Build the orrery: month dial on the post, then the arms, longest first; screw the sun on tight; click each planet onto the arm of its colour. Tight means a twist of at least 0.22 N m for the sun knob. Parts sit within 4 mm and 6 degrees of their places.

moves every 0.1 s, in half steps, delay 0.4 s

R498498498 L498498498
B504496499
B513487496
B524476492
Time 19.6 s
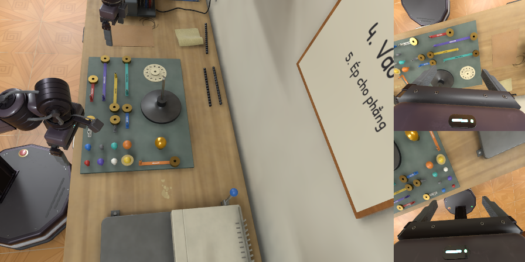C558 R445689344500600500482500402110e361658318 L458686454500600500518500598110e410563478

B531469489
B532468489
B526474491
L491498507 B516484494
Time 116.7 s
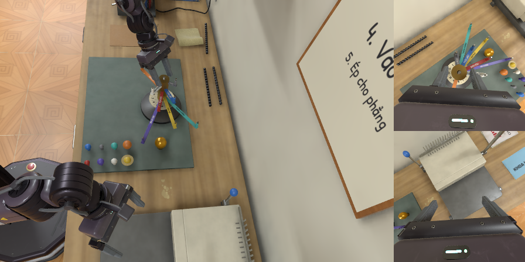C558 R490679287545588484468500405110e382665279 L504701419541587471443500418052e415605468

L497448478505486505500
L498462460508478511500
L500486449508472515500
L502504447506470515500
L500512447506470515500
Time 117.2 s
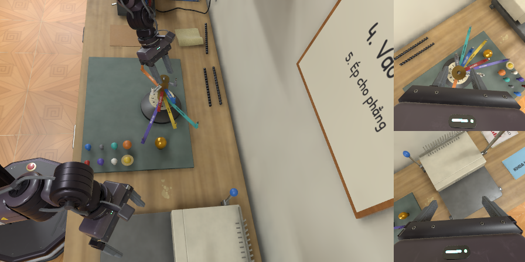C558 R490679287545588484468500405110e382665279 L504695419541587472444500417052e414604468

L498510448506468515500
L496510448505468517500
L496512448505470517503
L498512448503470518500
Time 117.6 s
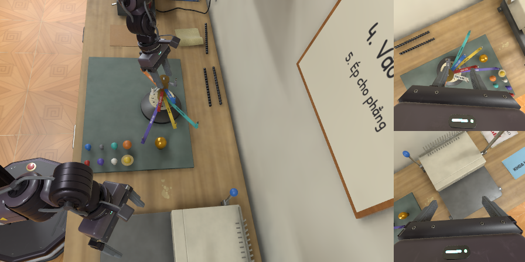C558 R490679286545588484468500405110e382665279 L505692409536592485462500408052e422605463

L500512447503468518500e554506429
L500512447500468516500e549508426
L498516448500470516500
L494534450499470516500
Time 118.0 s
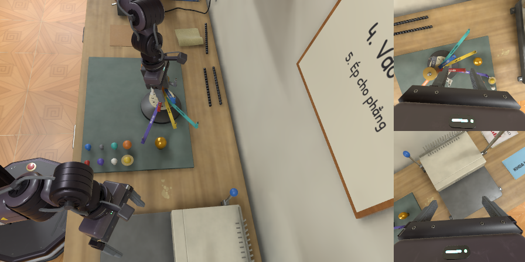C558 R490679287545588484468500405110e382665279 L505695398527596496485500401052e435609451

L497554452499470516500
L497574458498476514500
L498582464498480510500
L496576476497484507500
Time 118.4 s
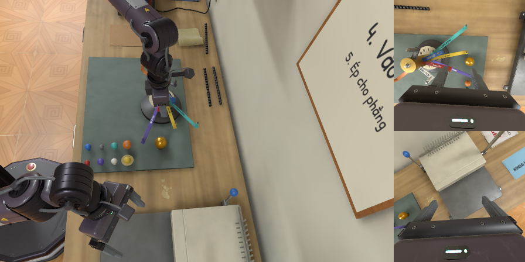C558 R490679287545588484468500405110e382665279 L505698386514599501509500400055e445611436

L498560484498490502500
L497542492498496500500
L497524496
L496510501500500500500
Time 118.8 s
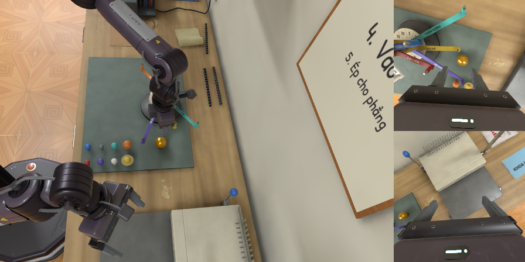C558 R490679286545588484468500405110e382665279 L505714377502600501528501404055e449619419

hold
hold
hold
hold
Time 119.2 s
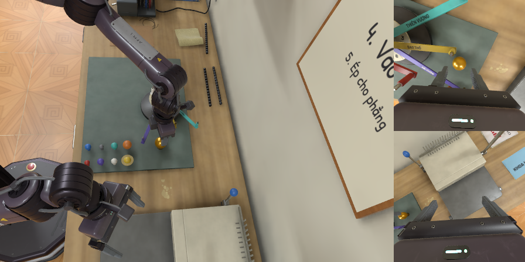C558 R490679286545588484468500405110e382665279 L505724375500600500533500406055e449624412

hold
L496498501
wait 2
L496518501
L496538501
L496544501
L498538500
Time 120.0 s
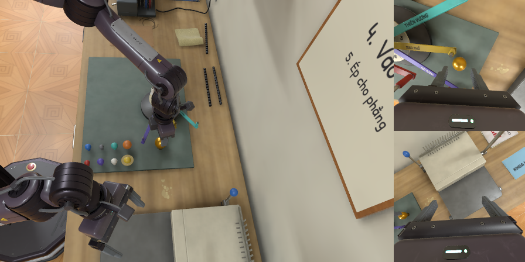C558 R490679286545588484468500405110e382665279 L505725375500600500533500406055e449624412

L496528499
L496518499
hold
hold
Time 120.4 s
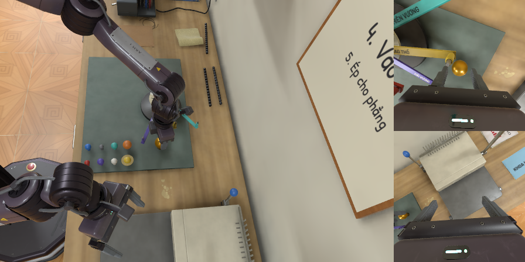C558 R490679287545588484468500405110e382665279 L505733375500600500533500406055e448628407

hold
L494496501500498500475
L494498501
hold
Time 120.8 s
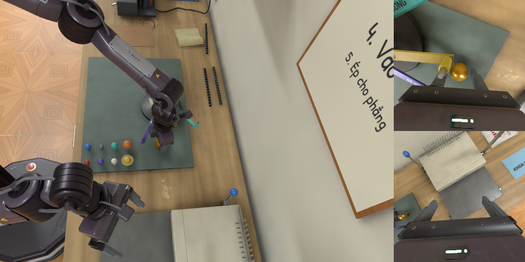C558 R490679286545588484468500405110e382665279 L505737375500600500533500406055e447630402

hold
hold
hold
hold
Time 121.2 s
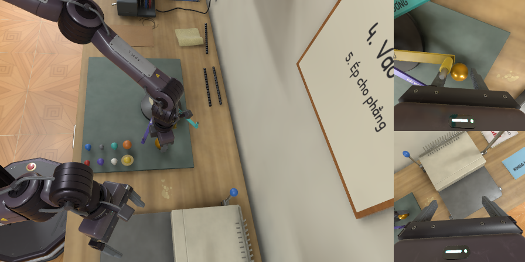C558 R490679286545588484468500405110e382665279 L506737375500600500534500406051e447630402

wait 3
L494496501
L492496501
hold
L494496501
hold
hold
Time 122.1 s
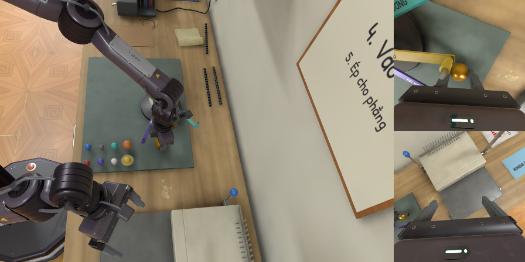C558 R490679286545588484468500405110e382665279 L505737375500600500534500406042e447630402

L496490499
L496482499
L494472501
L492464503
L495442505500494500500
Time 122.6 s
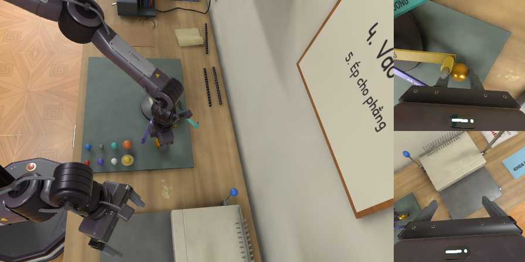C558 R490679286545588484468500405110e382665279 L505737375500600500534500406042e447630402

L495420509500482500500
L495408519500458500500
L492404530500436500500
L495402535500424500500e503458546
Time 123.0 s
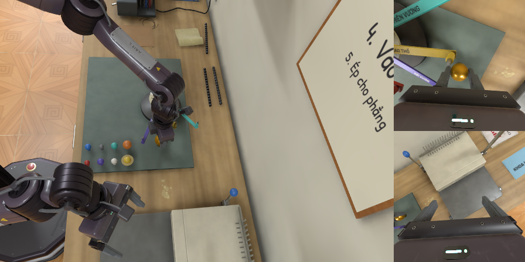C558 R490679286545588484468500405110e382665279 L505731375500600500534500406042e448628408

L495406535500418502500e504442538
L496412537500412502500e503432534
L496424539500410502500e501428530
L494450541500408500500e498436527
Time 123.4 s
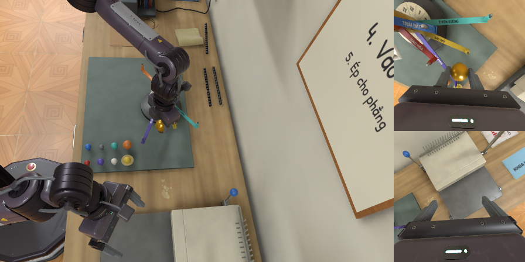C558 R490679287545588484468500405110e382665279 L505710380501600500566499425042e448621421

L494472541500406500500e497446519
L494484541500406500500e500454512
L496488539500406500500e498460510
L494490539500406500500e494478515
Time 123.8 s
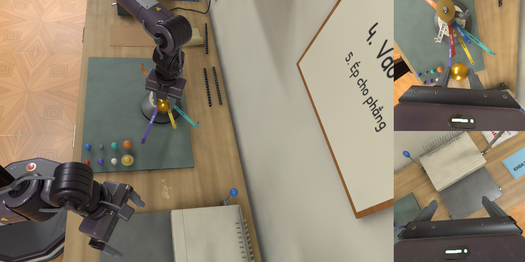C558 R490679287545588484468500405110e382665279 L505693389500600500598500482042e448607432

L494488541500406500500e491490518
L494488541500406500500e491496518
L496488541500406500500e492498515
L494488541500406500500e490494514
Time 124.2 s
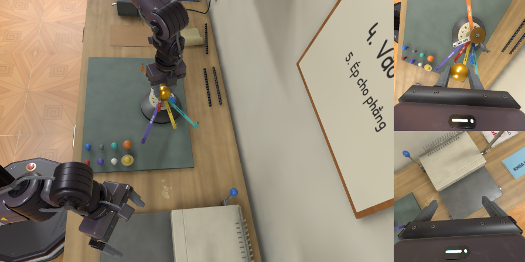C558 R490679287545588484468500405110e382665279 L504690398500600500585500552042e446596437

L494488539500408500500e490496516
L496488537500408500500e490506516
L496488537500412500500e491506509
L495494533500426500500
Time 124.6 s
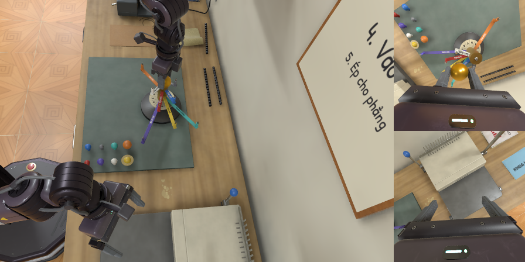C558 R490679287545588484468500405110e382664279 L504688408500600500529500596042e443594442

L496500525500440500500
L495504517500458500500
L497502509500474500500
L496502503502486500500
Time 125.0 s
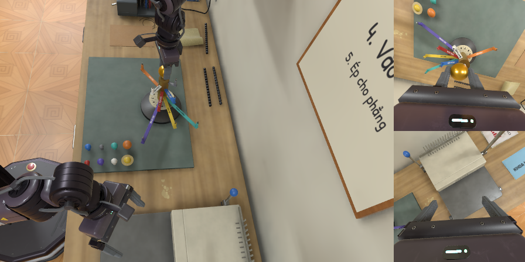C558 R490678287545588484468500405110e382665279 L503686416500600500462500593042e440594447

hold
L496496499
hold
hold
